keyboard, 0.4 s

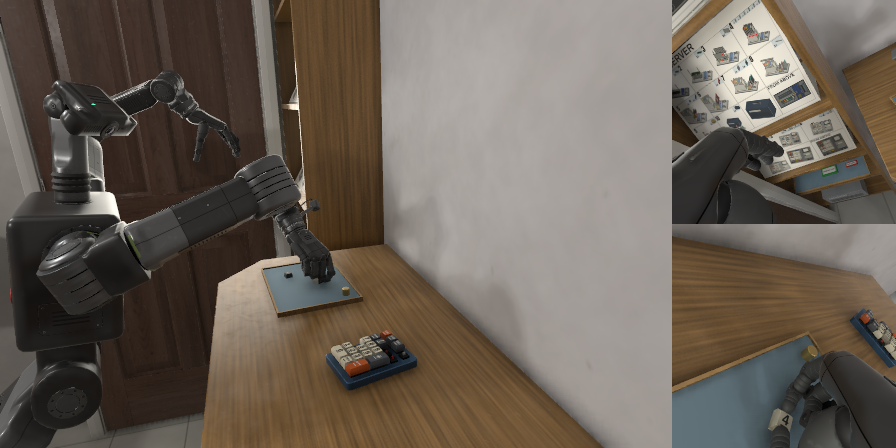R -68 441 960, 0 100 0, 72 0 -69, 5, tips 18 32 107, 19 60 108, 7 43 68, -10 40 60, -21 40 55. L -354 141 1216, 0 100 0, -87 0 -49, 96, tips 15 12 123, 21 -106 124, 4 -106 125, -13 -107 122, -28 -104 102. Base. Camera 451, -1 29 96, 100 5 0

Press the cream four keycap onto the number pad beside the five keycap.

R> r9 s1 x4 middle 0 1 -3 ring 0 0 -1 little -1 0 -2
